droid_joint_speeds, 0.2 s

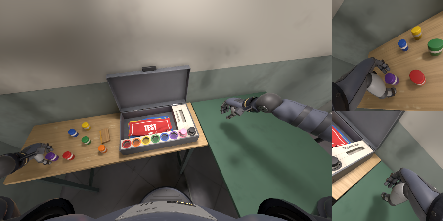R joints 55 73 -72 110 61 -43 23, 512 -318 148, 0 0 -100, 93 36 0, 20, tips 15 29 124, 21 65 125, 4 64 125, -13 65 121, -28 66 109. L joints 55 100 -108 104 9 -22 102, 325 589 48, 0 0 -100, -87 -49 0, 54, tips 15 -12 125, 24 -81 125, 6 -81 126, -10 -40 66, -21 -39 60. Torso joints 811. Base. Head 0 52. Camera 125 0 676, 62 0 -79, 0 -100 0

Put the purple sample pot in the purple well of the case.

[0.00, 0.00, 0.00, 0.00, 0.00, 0.00, 0.00, 0.79, 0.000, 0.000, 0.000, 0.000, 0.000, 0.000, 0.000, 0.000, 0.000, 0.000, 0.000, 0.000, 0.000, 0.000, 0.000, 0.04, -0.06, -0.11, -0.06, -0.17, 0.01, 0.18, 0.43, 0.000, 0.000, 0.000, 0.000, 0.000, 0.000, 0.000, 0.000, 0.000, 0.000, 0.000, 0.000, 0.000, 0.000, 0.000, 0.000, 0.000, 0.000, 0.00, 0.00, 0.00]
